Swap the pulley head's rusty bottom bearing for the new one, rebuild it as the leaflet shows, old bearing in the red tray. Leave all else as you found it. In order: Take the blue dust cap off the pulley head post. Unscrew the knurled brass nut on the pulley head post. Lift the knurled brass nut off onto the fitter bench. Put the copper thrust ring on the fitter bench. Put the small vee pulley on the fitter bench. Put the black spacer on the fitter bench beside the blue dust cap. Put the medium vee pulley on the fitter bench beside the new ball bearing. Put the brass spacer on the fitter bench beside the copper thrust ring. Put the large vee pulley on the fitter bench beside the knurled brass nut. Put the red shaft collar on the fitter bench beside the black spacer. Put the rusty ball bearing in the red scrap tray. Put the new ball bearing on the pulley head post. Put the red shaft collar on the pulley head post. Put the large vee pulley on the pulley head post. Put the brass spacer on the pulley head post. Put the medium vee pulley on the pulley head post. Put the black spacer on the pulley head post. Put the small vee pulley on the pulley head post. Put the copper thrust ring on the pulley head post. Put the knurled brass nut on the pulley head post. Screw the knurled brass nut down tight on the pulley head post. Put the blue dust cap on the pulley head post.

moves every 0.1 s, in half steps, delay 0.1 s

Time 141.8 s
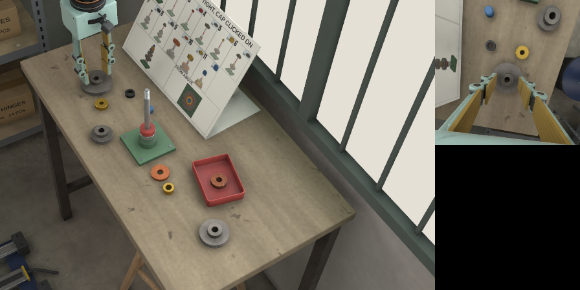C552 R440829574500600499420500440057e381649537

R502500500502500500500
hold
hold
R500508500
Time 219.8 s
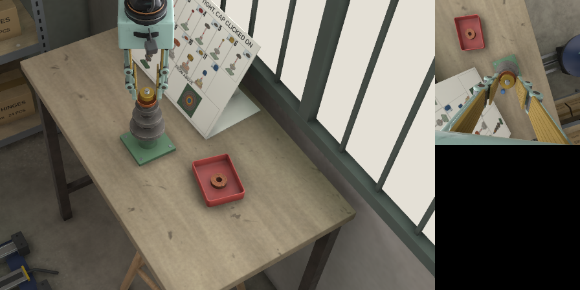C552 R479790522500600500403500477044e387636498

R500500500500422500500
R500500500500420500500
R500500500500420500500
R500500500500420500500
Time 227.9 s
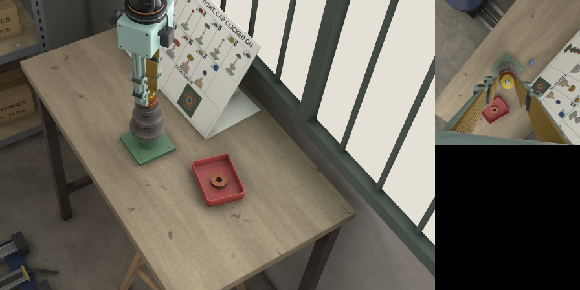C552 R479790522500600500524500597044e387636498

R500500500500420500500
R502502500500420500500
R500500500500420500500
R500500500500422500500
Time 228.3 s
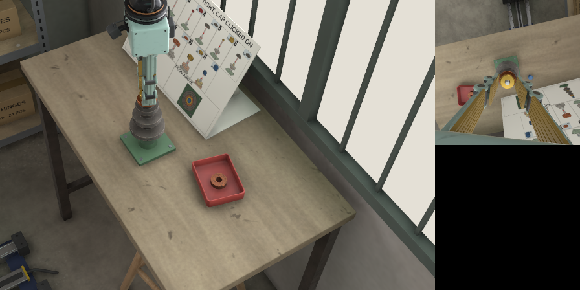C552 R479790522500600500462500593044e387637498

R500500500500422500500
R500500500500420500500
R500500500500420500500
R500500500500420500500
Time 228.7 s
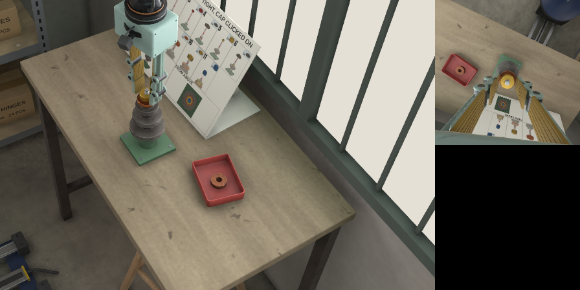C552 R479790522500600500420500560044e387637498

R500500500500420500500
R500500500500422500500
R500500500500422500500
R500500500500420500500
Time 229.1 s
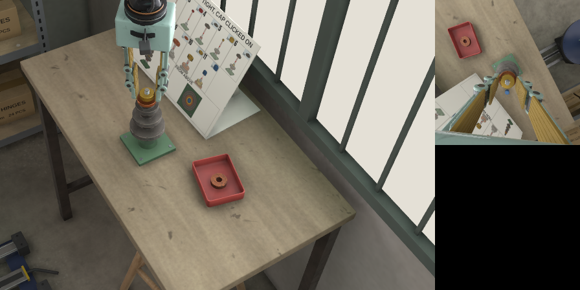C552 R479790522500600500400500495044e387636498

R500500500500420500500
R500500500500420500500
R500500500500420500500
R500500500500422500500
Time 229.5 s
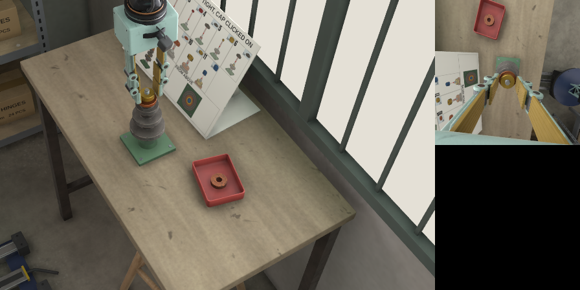C552 R479790522500600500422500437044e387636498

R500500500500422500500
R500500500500420500500
R500500500500420500500
R500500500500420500500
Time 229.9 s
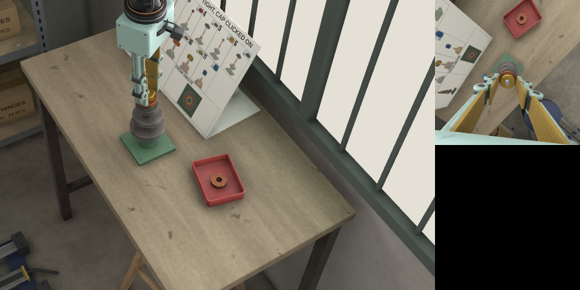C552 R479790522500600500473500404044e386636498

R500500500500428500500
R500500500500458500500
hold
hold
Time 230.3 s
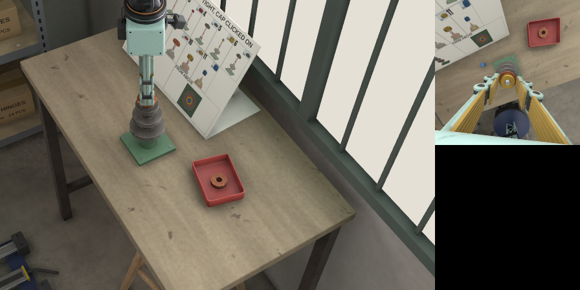C552 R479790522500600500507500400044e386636498

R500500500500502500460
R500500500500500500460
R500500500500500500460
R500500500500500500463
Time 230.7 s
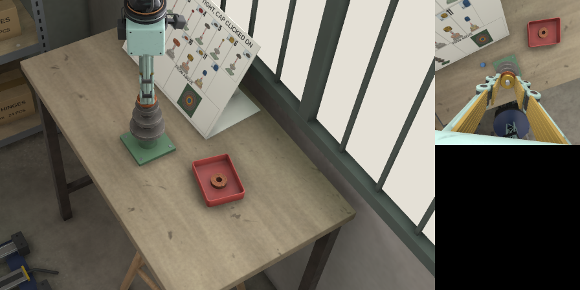C552 R479790522500600500507500400035e386636498

hold
hold
R500500500500508500500
R500500500500538500500
R500500500500568500500
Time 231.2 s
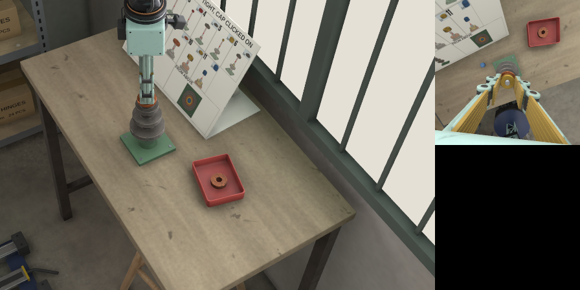C552 R479790522500600500501500400035e386636498

R500500500500580500500
R500500500500580500500
R500500500500580500500
R500500500500578500500
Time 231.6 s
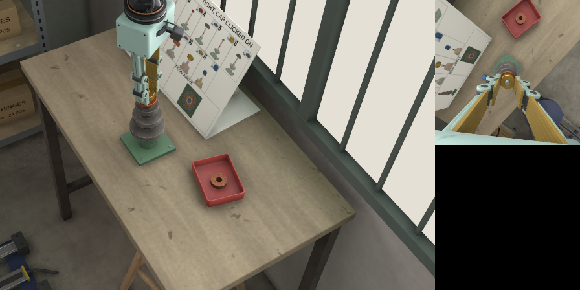C552 R479790522500600500443500418035e387636498

R500500500500578500500
R500500500500580500500
R500500500500580500500
R500500500500580500500
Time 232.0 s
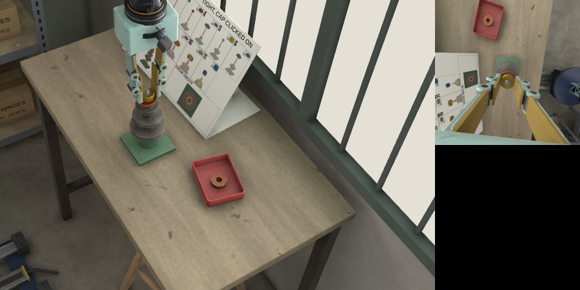C552 R479790522500600500406500465035e387637498

R500500500500580500500
R500500500500580500500
R500500500500580500500
R500500500500580500500
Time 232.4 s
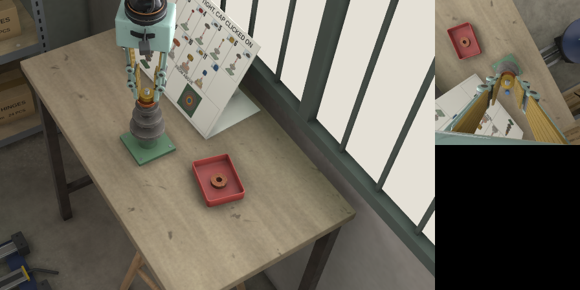C552 R479790522500600500404500527035e387637498

R500500500500580500500
R500500500500578500500
R500500500500580500500
R500500500500580500500
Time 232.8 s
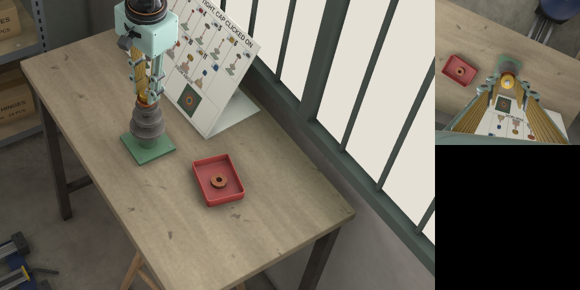C552 R479790522500600500437500578035e387637498

R500500500500580500500
R500500500500580500500
R500500500500580500500
R500500500500580500500
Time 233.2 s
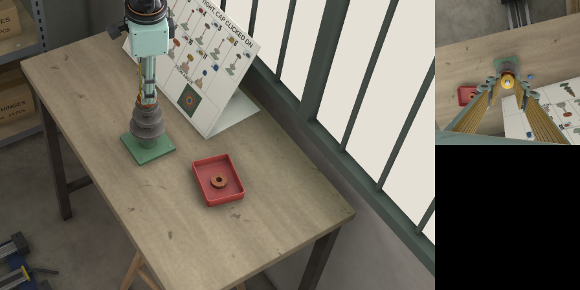C552 R479790522500600500494500600035e387637497

R500500500500580500500
R500500500500578500500
R500500500500578500500
R500500500498580500500
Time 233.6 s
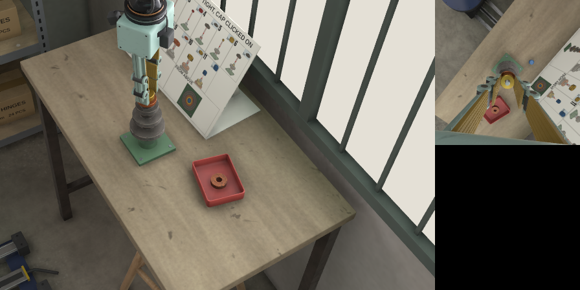C552 R479790522500600500553500585035e387637497

R500500500498580500500
R500500500500580500500
R500500500502580500500
R500500500502580500500
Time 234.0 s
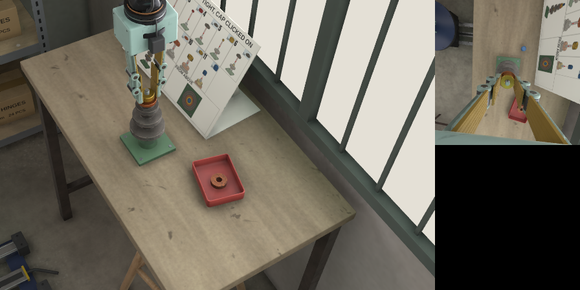C552 R479790522500600500589500545034e387636498

R500500500500580500500
R500500500500580500500
R500500500500580500500
R500500500500580500500
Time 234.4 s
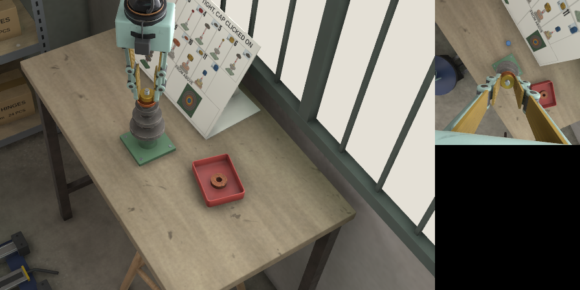C552 R479791522500600500597500477034e387637498

R500500500500578500500
R500500500500578500500
R500500500500580500500
R500500500500568500500
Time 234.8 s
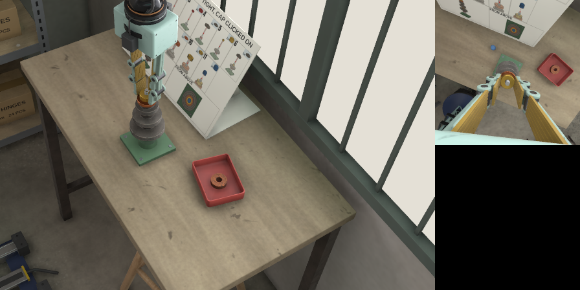C552 R479791522500600500572500430034e387637498

R500500500500536500500
hold
hold
R500500500500500500510
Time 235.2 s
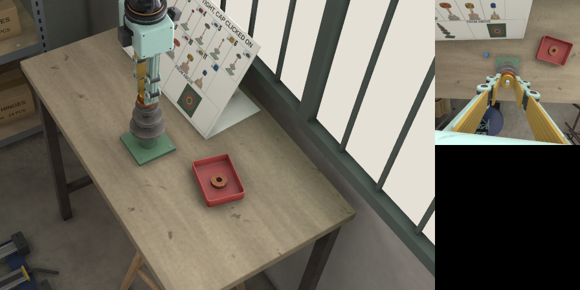C552 R479791522500600500546500411034e387637498

hold
hold
hold
R500500500500496500500
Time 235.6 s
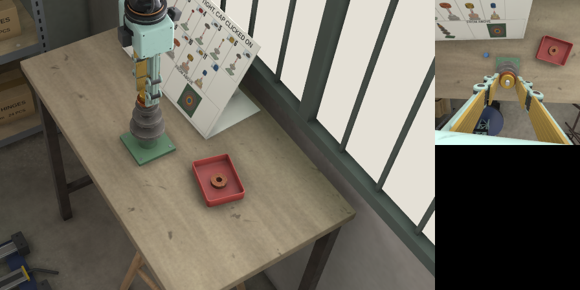C552 R479791522500600500546500411045e387637498

R500500500500472500500
R500500500500440500500
R500500500500422500500
R500500500500420500500
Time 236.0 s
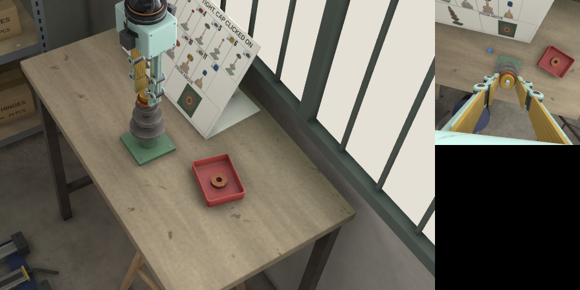C552 R479791522500600500577500436045e387637498

R500500500500420500500
R498500500500420500500
R498498500500420500500
R500498500500422500500
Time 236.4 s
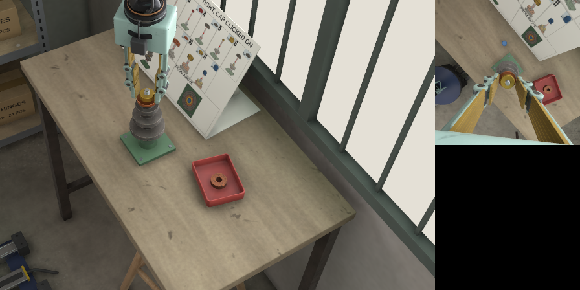C552 R479790522500600500600500493045e386636498

R502500500500422500500
R500502500500420500500
R500500500500420500500
R500500500500420500500
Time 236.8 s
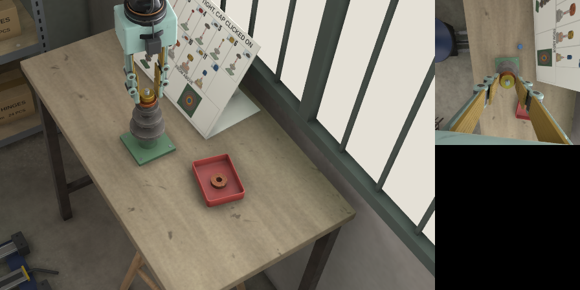C552 R479790522500600500586500552045e387636497

R500500500500420500500
R500500500500420500500
R500500500500422500500
R500500500500422500500
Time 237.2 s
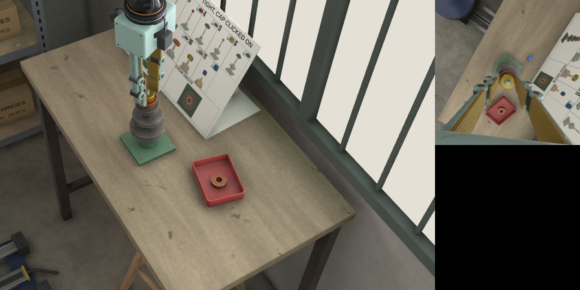C552 R479790522500600500540500592045e387636497

R500500500500420500500
R500500500500420500500
R500500500498420500500
R500500500498420500500
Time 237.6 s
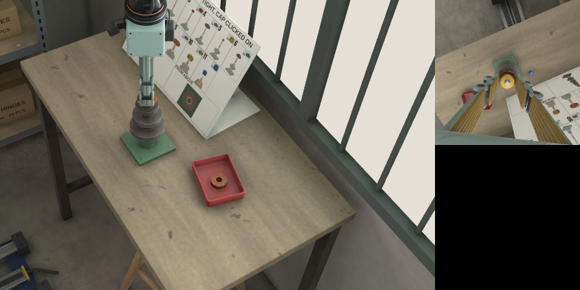C552 R479791522500600500479500598045e387637498

R500500500500420500500
R500500500500420500500
R500500500500422500500
R500500500500422500500
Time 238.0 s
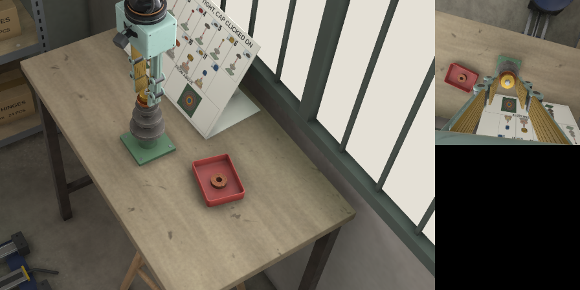C552 R479790522500600500426500567045e387637498

R500500498500420500500
R500500500500420500500
R500500500500420500500
R500500500500420500500
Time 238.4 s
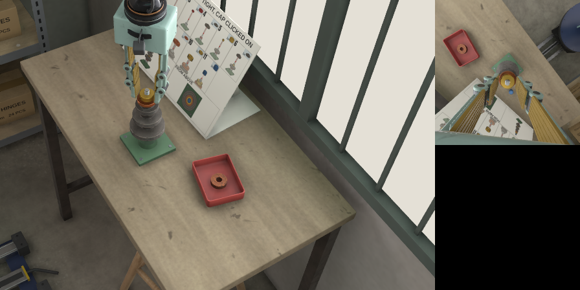C552 R479791522500600500401500512045e387637498

R500500500500420500500
R500500500500422500500
R500500500500422500500
R500500500500420500500
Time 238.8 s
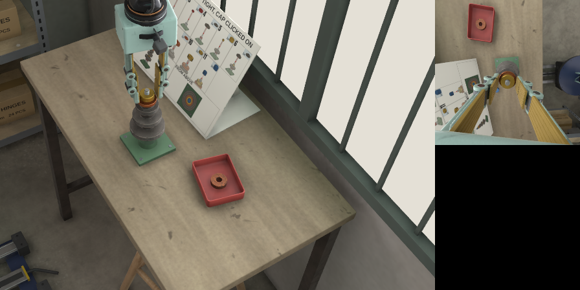C552 R479791522500600500412500452045e387637498

R500500500500420500500
R500500500500420500500
R500500500500420500500
R500500500500420500500
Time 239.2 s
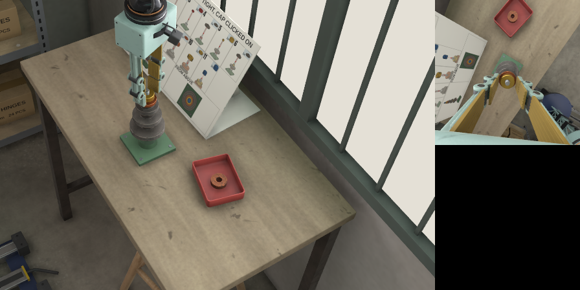C552 R479790522500600500457500410045e387637498

R500500500500422500500
R500500500500428500500
R500500500500456500500
R500500500500484500500
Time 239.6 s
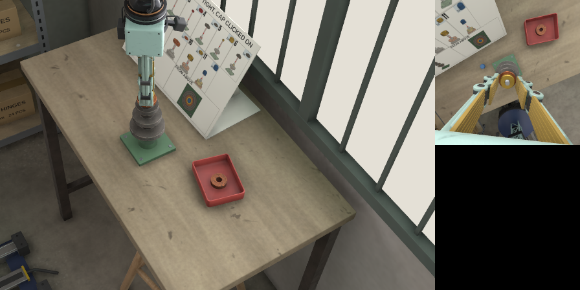C552 R479791522500600500506500400045e387637498

hold
R500500500500502500460
R500500500500502500460
R500500500500500500460
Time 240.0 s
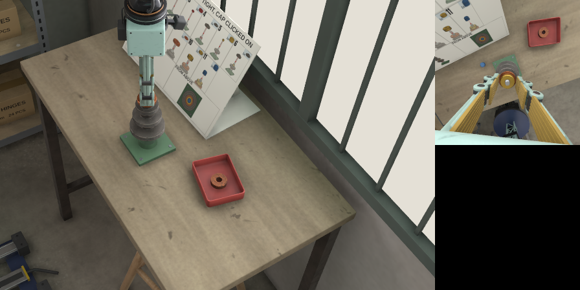C552 R479791522500600500507500400036e387637498

R500500500500500500464
R500500500500506500500
R500500500500534500500
R500500500500566500500
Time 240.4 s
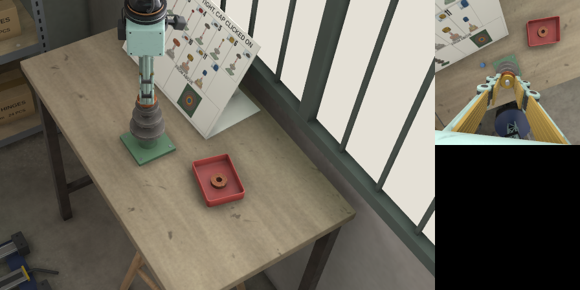C552 R479791522500600500496500400034e387637498

R500500500500580500500
R500500500500580500500
R500500500500578500500
R500500500500580500500
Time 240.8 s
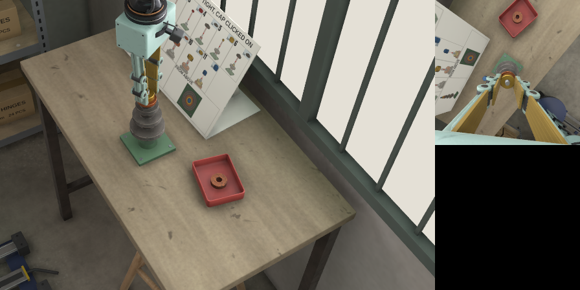C552 R479791522500600500439500421034e387637498

R500500500500580500500
R500500500500580500500
R500500500500580500500
R500500500500580500500
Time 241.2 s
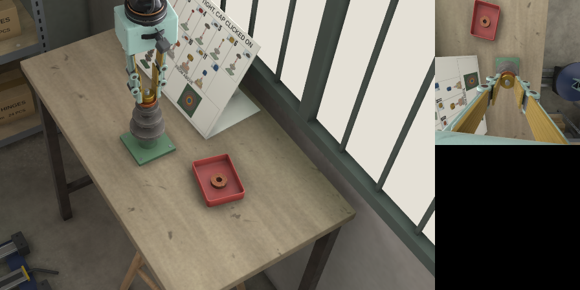C552 R479791522500600500404500472034e387637498

R500500500500580500500
R500500500500578500500
R500500500500580500500
R500500500500580500500
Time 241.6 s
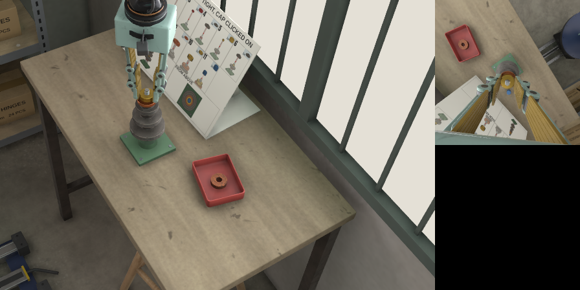C552 R479791522500600500406500533034e387637498

R500500500500580500500
R500500500500578500500
R500500500500580500500
R500500500500580500500
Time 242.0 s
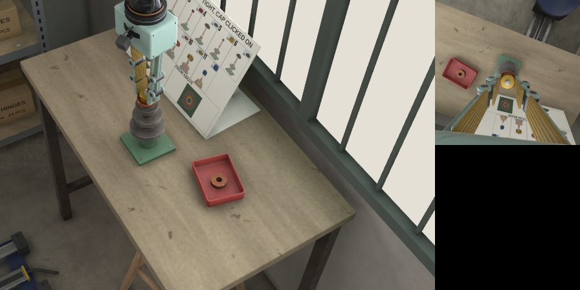C552 R479791522500600500442500582034e387637498

R500500500500580500500
R500500500500580500500
R500500500500580500500
R500500500500580500500
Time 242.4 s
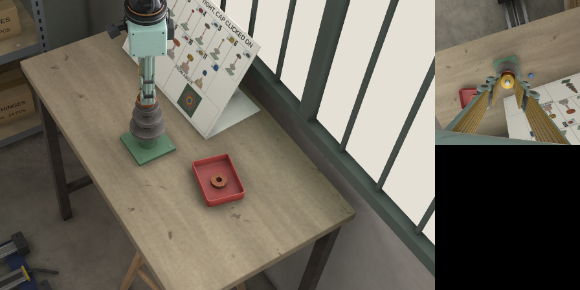C552 R479791522500600500500500600034e387637497

R500500500500580500500
R500500500500580500500
R500500500500580500500
R500500500500578500500
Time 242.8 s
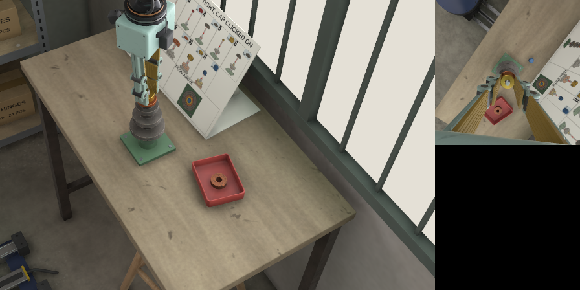C552 R479791522500600500559500581034e387637498

R500500500500580500500
R500500500500580500500
R500500500500580500500
R500500500500580500500
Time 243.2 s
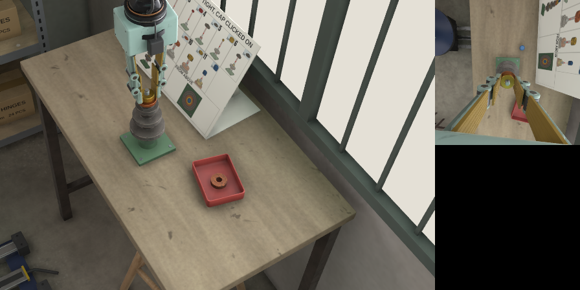C552 R479791522500600500595500532034e387637498

R500500500500580500500
R500500500500578500500
R500500500500578500500
R500500500500580500500
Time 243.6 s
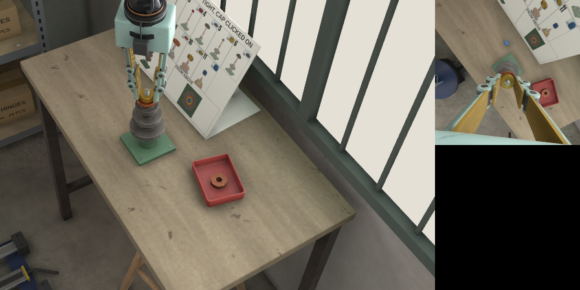C552 R479791522500600500598500479034e387637498

R500500500500580500500
R500500500500580500500
R500500500500580500500
R500500500500570500500
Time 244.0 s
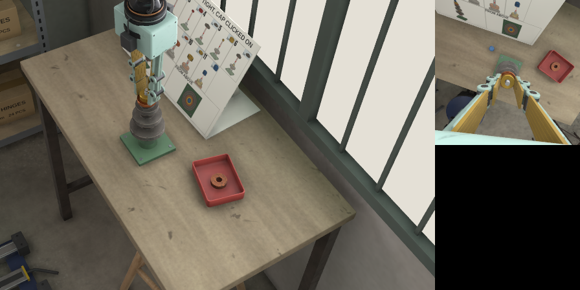C552 R479791522500600500561500421034e387637498

R500500500500538500500
R500500500500510500500
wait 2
R500500500500500500510
hold
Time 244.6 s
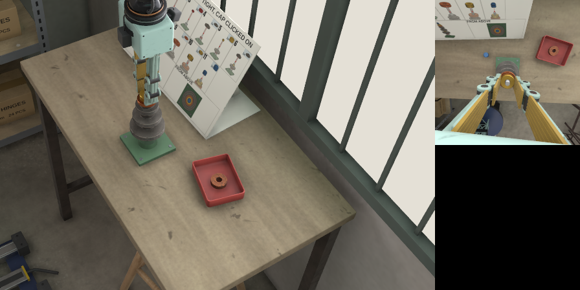C552 R479791522500600500547500412034e387637498

hold
hold
R500500500500490500500
R500500500500458500500
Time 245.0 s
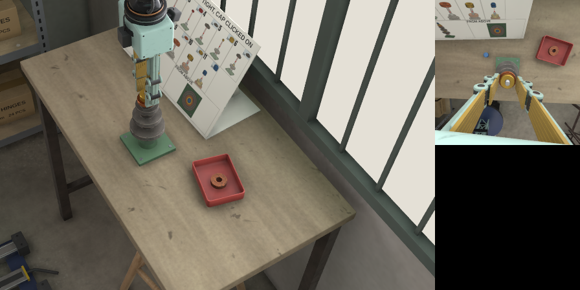C552 R479791522500600500547500412044e387637498

R500500500500432500500
R500500500500422500500
R500500500500420500500
R500500500500420500500
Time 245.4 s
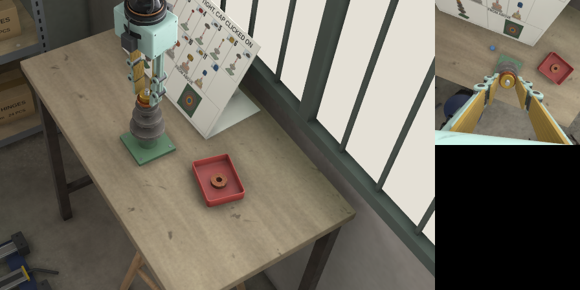C552 R479791522500600500580500440044e387637498

R500500500500420500500
R500500500500420500500
R500500500500420500500
R500500500500420500500
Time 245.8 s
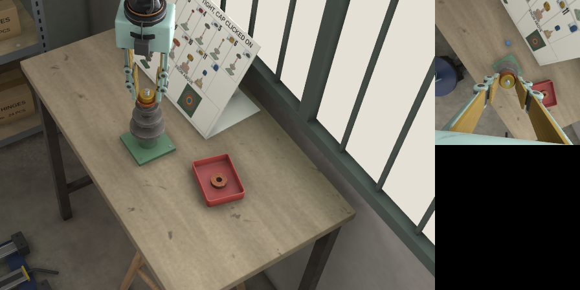C552 R479791522500600500600500506044e387637498

R500500500500420500500
R500500500500422500500
R500500500500422500500
R500500500500420500500
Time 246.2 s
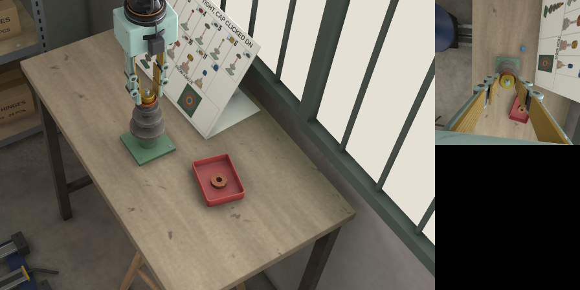C552 R479791522500600500578500563044e387637497

R500500500500420500500
R500500500500420500500
R500500500498420500500
R500500500498420500500
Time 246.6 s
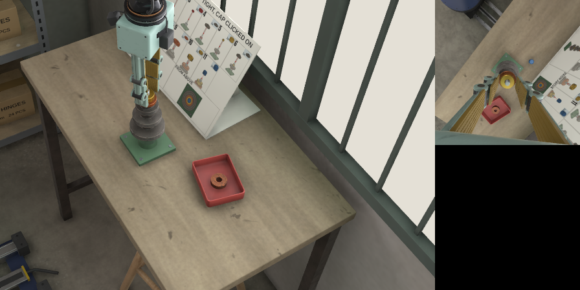C552 R479791522500600500526500596044e387637498

R500500500500422500500
R500500500500434500500
R500500500500464500500
hold
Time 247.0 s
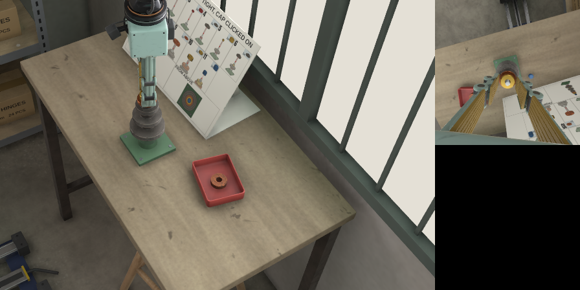C552 R479791522500600500473500596044e387637498

hold
hold
R500500500500502500460
R500500500500500500460
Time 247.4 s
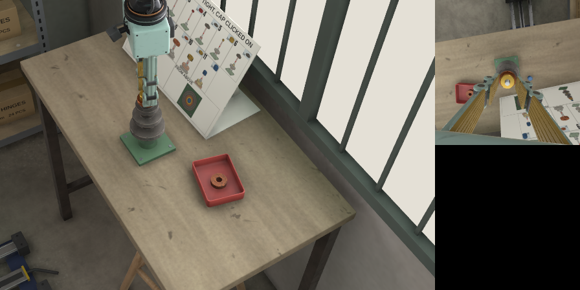C552 R479791522500600500472500596044e387637498

R500500500500500500460
hold
R500500500500500500490
R500500500500500500490
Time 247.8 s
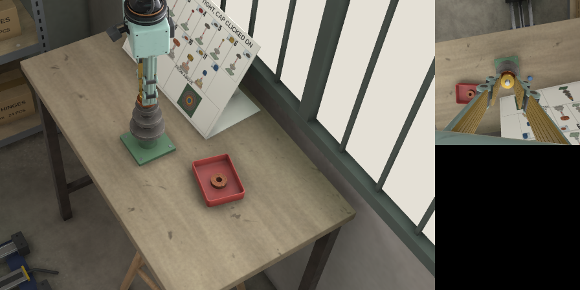C552 R479791522500600500473500596035e387637498

R500500500500514500490
R500500500500544500500
R500500500500570500500
R500500500500580500500
